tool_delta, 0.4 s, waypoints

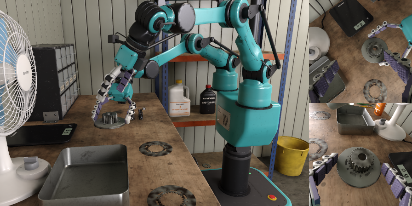R -153 280 791, -17 53 -83, -98 0 20, 106. L -135 174 724, -49 85 18, 33 -1 94, 110. Camera 344, 0 27 96, 100 1 0

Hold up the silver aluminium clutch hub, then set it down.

R460509527499500500488 L507435472501523501500
